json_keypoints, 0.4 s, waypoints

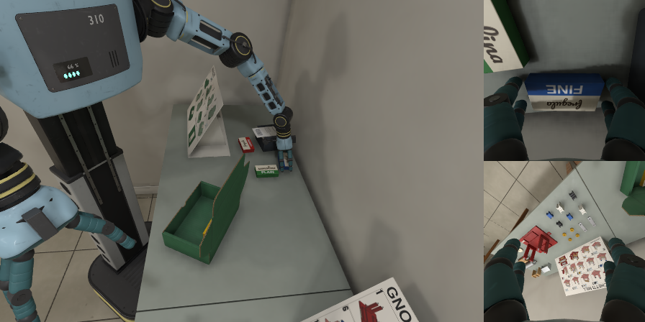R 438 -268 1171, 38 0 -93, 0 100 0, 112, tips 19 -66 131, 19 66 131, -19 66 131, -19 -66 131. L 444 551 821, 19 11 -98, -52 85 0, 111, tips 19 63 132, 19 -64 131, -19 -64 132, -19 63 131. Base. Camera 684 -289 1524, -36 66 -66, 84 54 8
{"right": {"points": [392.7, -267.9, 1282.1, 438.2, -333.7, 1171.0, 437.6, -202.0, 1170.9], "thumb": [18.6, -66.2, 131.2], "index": [18.6, 66.5, 131.0], "middle": [-18.6, 66.4, 131.2], "ring": [-18.6, -66.4, 131.5]}, "left": {"points": [420.9, 537.9, 938.3, 409.3, 607.0, 821.1, 477.8, 495.9, 821.5], "thumb": [18.5, 62.8, 131.5], "index": [18.6, -63.9, 131.4], "middle": [-18.6, -63.7, 131.7], "ring": [-18.6, 63.3, 131.1]}, "base": [0.0, 0.0, 0.000]}

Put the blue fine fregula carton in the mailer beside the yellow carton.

{"right": {"points": [392.9, -267.7, 1283.0, 437.7, -333.1, 1171.4, 436.9, -201.4, 1171.6], "thumb": [18.6, -66.5, 131.2], "index": [18.6, 66.2, 131.1], "middle": [-18.6, 66.1, 131.3]}, "left": {"points": [420.3, 538.3, 938.6, 417.4, 593.4, 821.4, 468.5, 510.5, 821.7], "thumb": [18.5, 52.5, 131.3], "index": [18.6, -51.1, 131.3], "middle": [-18.6, -52.1, 131.2], "ring": [-18.6, 52.2, 131.0]}, "base": [0.0, 0.0, -0.001]}
